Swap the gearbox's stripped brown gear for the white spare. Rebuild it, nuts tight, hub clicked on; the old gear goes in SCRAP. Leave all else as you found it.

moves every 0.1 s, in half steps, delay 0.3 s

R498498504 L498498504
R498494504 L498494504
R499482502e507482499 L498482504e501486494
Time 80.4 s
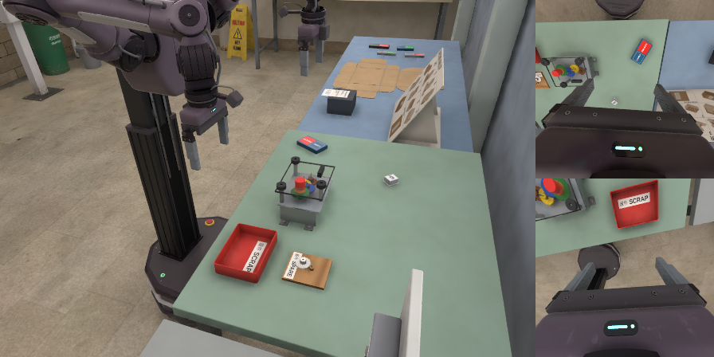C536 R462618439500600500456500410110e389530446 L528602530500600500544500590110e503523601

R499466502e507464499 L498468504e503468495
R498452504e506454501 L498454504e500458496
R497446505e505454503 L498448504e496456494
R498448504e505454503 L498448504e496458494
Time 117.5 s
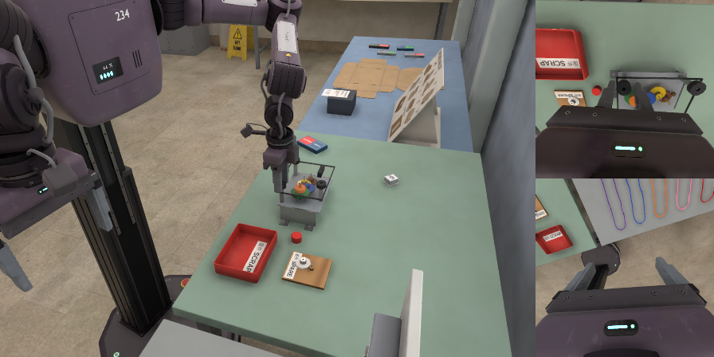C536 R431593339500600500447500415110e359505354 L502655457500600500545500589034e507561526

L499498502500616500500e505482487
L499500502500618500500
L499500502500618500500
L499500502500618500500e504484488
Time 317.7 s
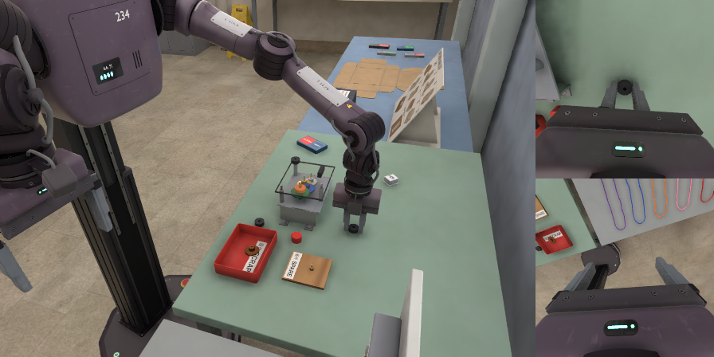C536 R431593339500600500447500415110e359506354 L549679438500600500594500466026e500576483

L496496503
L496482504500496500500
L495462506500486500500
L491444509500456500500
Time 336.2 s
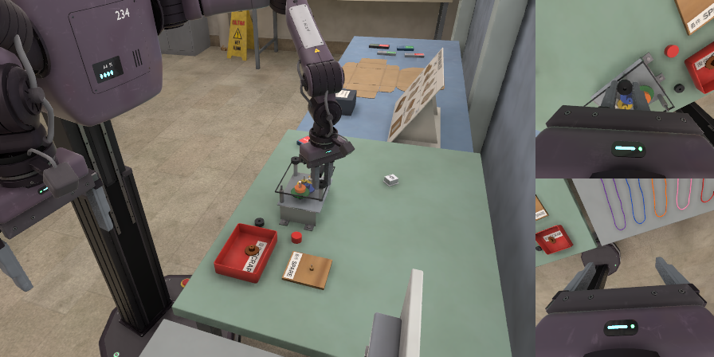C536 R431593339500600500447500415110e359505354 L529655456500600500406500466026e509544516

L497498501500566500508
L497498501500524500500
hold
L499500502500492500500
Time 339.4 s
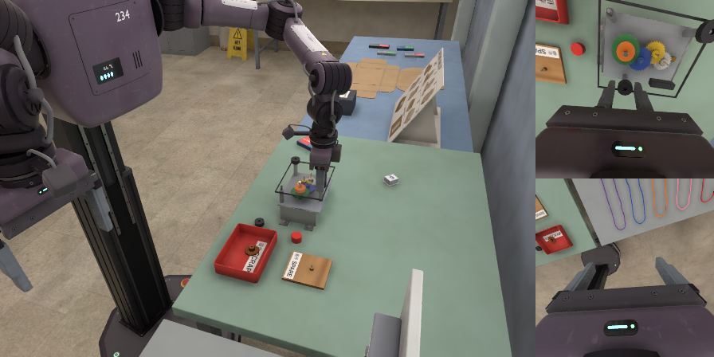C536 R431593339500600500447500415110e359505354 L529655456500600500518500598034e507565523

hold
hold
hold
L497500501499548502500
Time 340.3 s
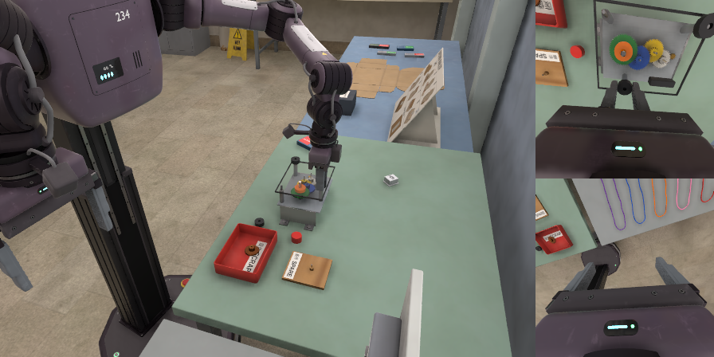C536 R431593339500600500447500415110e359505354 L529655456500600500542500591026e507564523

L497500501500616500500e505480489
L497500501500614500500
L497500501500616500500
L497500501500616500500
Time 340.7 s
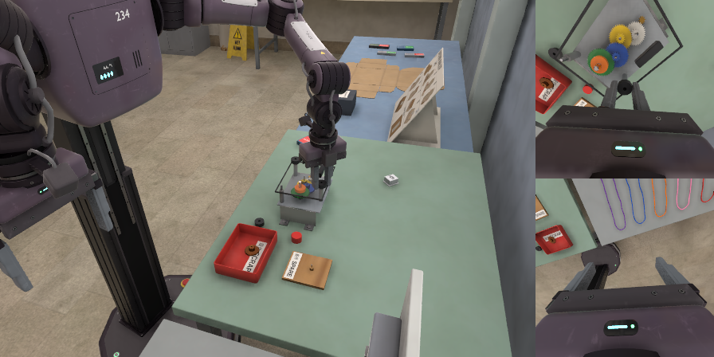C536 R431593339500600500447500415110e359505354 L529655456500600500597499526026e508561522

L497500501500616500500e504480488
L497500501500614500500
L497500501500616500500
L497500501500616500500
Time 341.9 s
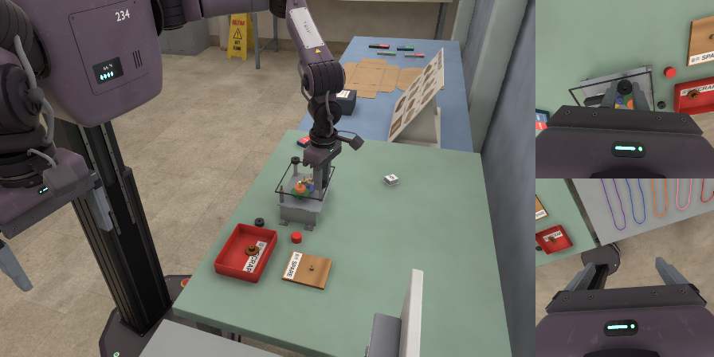C536 R431593339500600500447500415110e359505354 L529655456500600500430500429026e509547517

L497500501500616500500e501502494
L497500501500608500510e501510498
L497498501500568500508
hold
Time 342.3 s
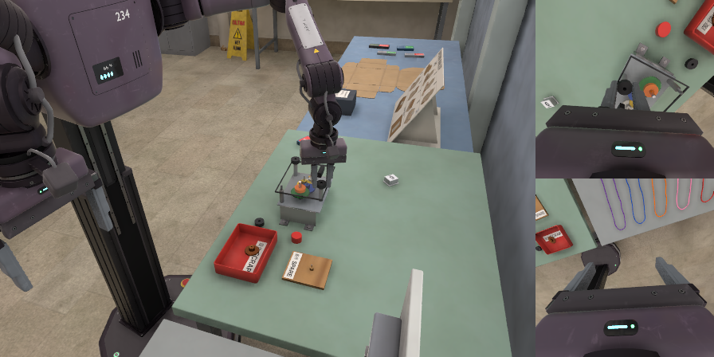C536 R431593339500600500447500415110e359505354 L529656456500600500400500508026e509544515

hold
L499500502498492499500
L501500503498452499500
L501498503500408500500
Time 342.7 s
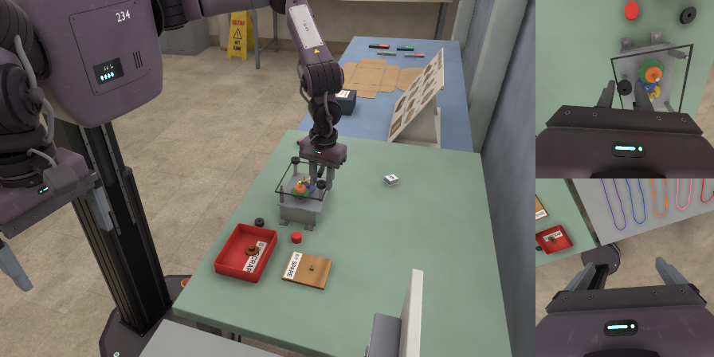C536 R431593339500600500447500415110e359506354 L529655456500600500417500556035e509545515

L499498502500388500500
L499500502500384500500
L498500504500384500500
L498498504500386500500
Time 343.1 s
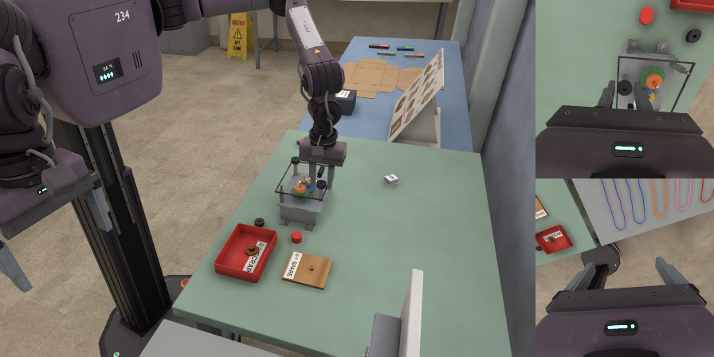C536 R431593339500600500447500415110e359506354 L529656456500600500406500534034e509547517

L499498502500386500500
L499498502500384500500e500520496
L497500501500384500500
L499500502500384500500
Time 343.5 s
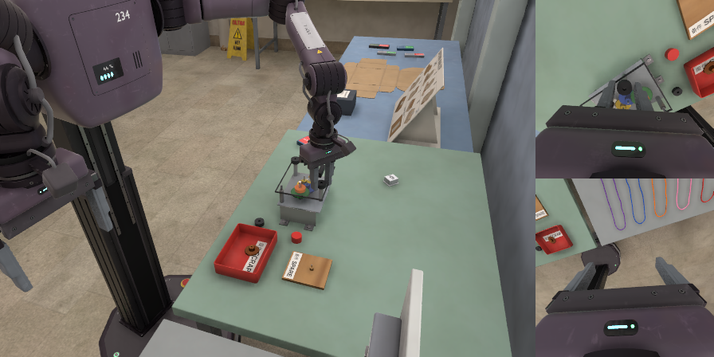C536 R431593339500600500447500415110e359506354 L529656456500600500419500441034e509553520

L498500504500386500500
L499498502500386500500e499514497
L497498501500386500500
L498498499500386500500
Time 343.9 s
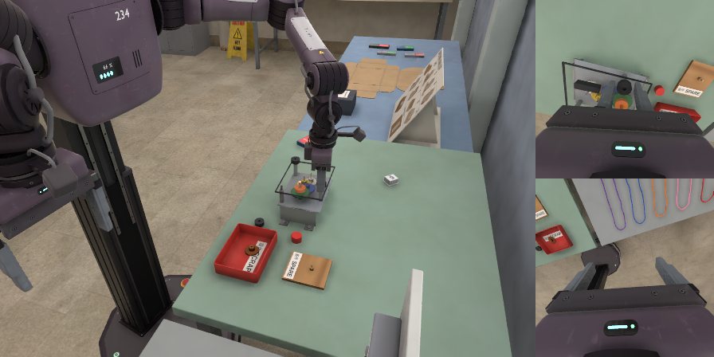C536 R431593339500600500447500415110e359505354 L529656456500600500493500400034e508557521

L497500501500384500500
L498500504500384500500
L498498504500384500500e498512499
L498498504500384500500e501500494
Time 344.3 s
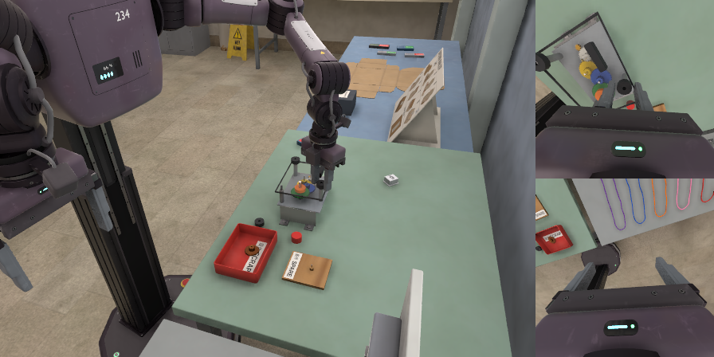C536 R431593339500600500447500415110e359505354 L529656456500600500572500430034e507561522

L500498500500386500500e502498492
L500498500500386500500
L497500501500384500500e501502494
L499498502500386500500
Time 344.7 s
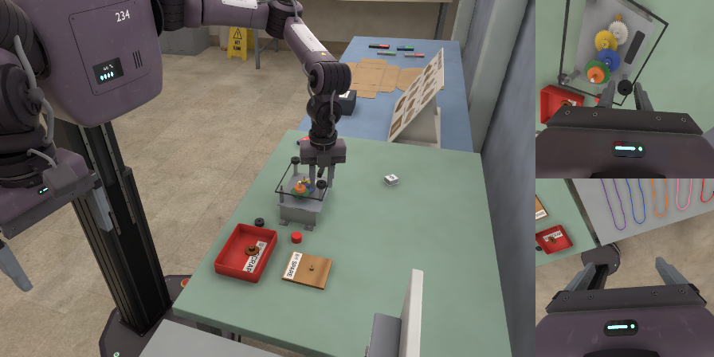C536 R431593339500600500447500415110e359505354 L529656456500600500599500511034e507563523

L499498502500386500500e499504497
L496500503500392500466
L498500504500432500500
hold
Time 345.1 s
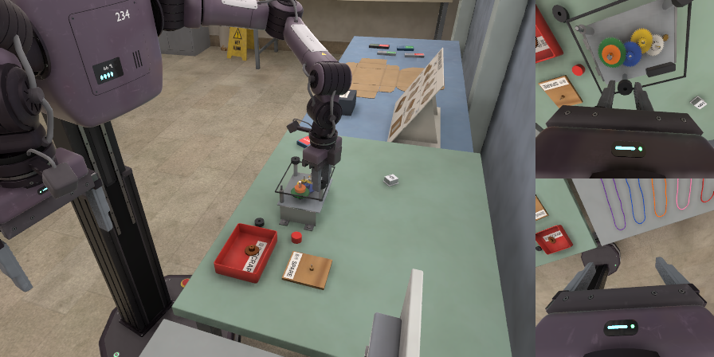C536 R431593339500600500447500415110e359505354 L529655456500600500556500583034e507564522

L499498502
L497498501
hold
hold
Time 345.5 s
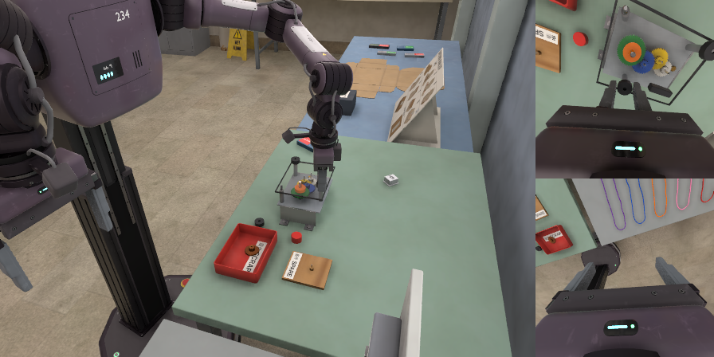C536 R431593339500600500447500415110e359505354 L529656456500600500508500600026e507565523

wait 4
L496498500
hold
hold
L496498500500546500500
L496498500500594500500
L496498500500612500500
L496498500500614500500e505482489
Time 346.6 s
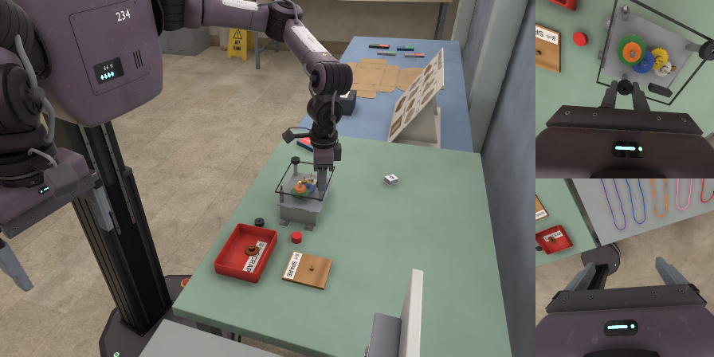C536 R431593339500600500447500415110e359505354 L529656456500600500512500599026e507565523

L496498500500614500500
L496498500500614500500
L497498501500614500500
L497498501500614500500e504478491
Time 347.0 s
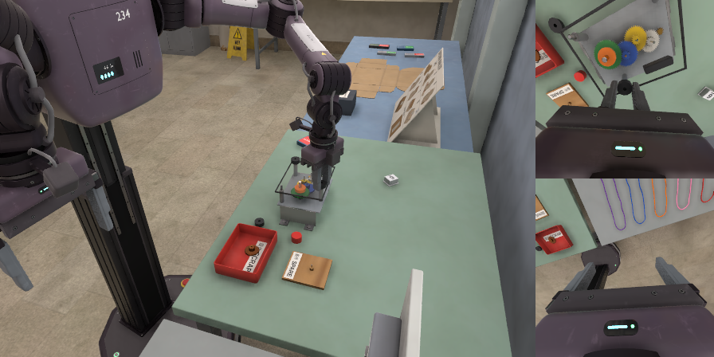C536 R431593339500600500447500415110e359505354 L529656456500600500575500567026e507562522

L497498501500614500500
L497498501500612500500
L497498501500612500500
L497498501500612500500
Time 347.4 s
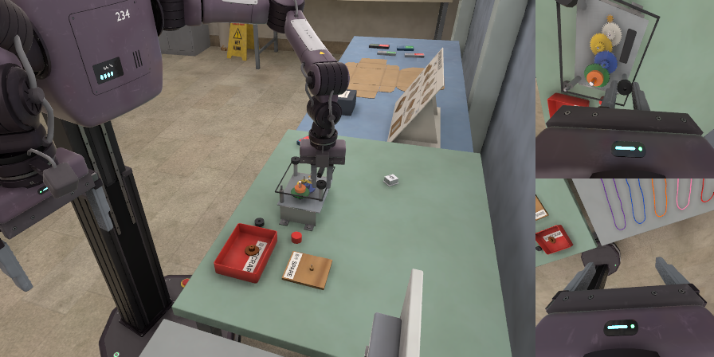C536 R431593339500600500447500415110e359505354 L529656456500600500597500477026e508559521

L497498501500612500500e505478482
L497498501500614500500
L497498501500614500500
L497498501500612500500
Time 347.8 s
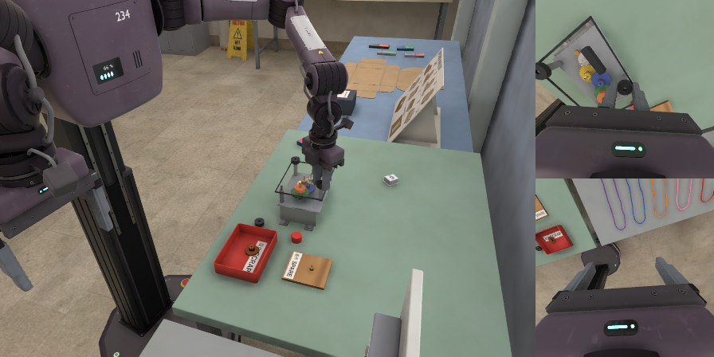C536 R431593339500600500447500415110e359505354 L529656456500600500547500412026e508555521

L497498501500612500500
L497498501500612500500e503474481
L497498501500612500500
L497498501500610500500
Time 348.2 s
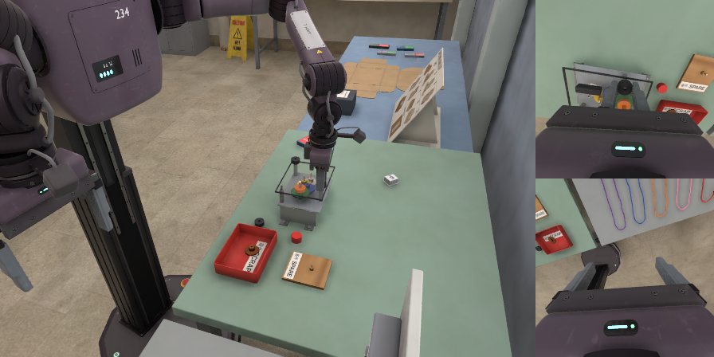C536 R431593339500600500447500415110e359505354 L529656456500600500464500407026e509551519

L497498501500600500500
L497498501500588500500e501498489
L496498500500570500500
L496498500500552500500
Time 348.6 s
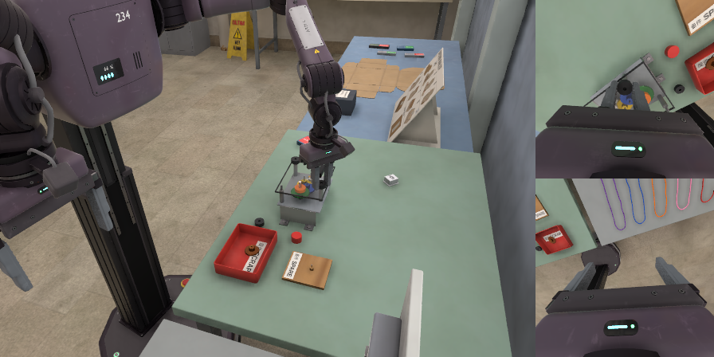C536 R431593339500600500447500415110e359506354 L529656456500600500407500463026e509545516

L496498500500530500500
hold
hold
hold
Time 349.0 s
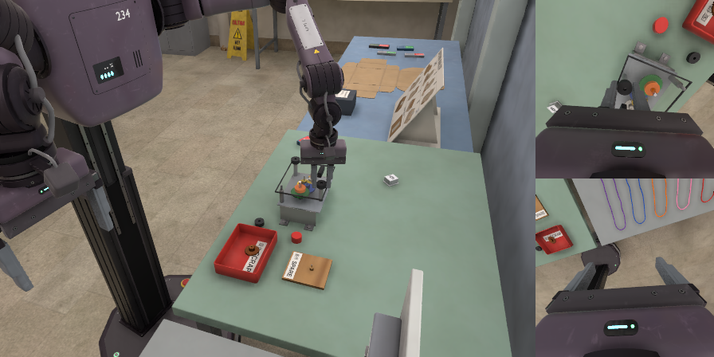C536 R431593339500600500447500415110e359505354 L529656456500600500400500508026e509544515

L497498501498502499512
hold
hold
hold
hold
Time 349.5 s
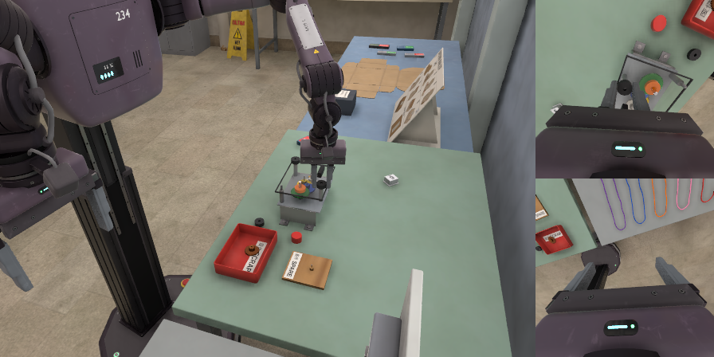C536 R431593339500600500447500415110e359505354 L529656456500600500401500510026e509544515

hold
hold
hold
hold
hold
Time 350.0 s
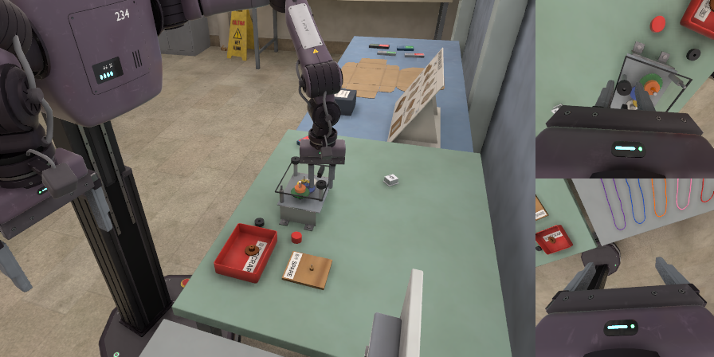C536 R431593339500600500447500415110e359505354 L529656456500600500401500511038e509544515

hold
L497482501
L496462500500496500500
L485446499500476500500
L470440496500450500500
L453452492500422500500
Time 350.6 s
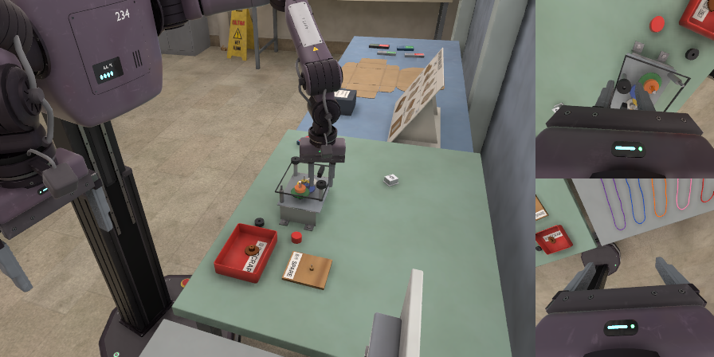C536 R431593339500600500447500415110e359505354 L529653456500600500401500511038e509543515

L438470489500404500500
L430490487502396501500
L431502485500396500500e504516488
L431514485499396502500e504520484
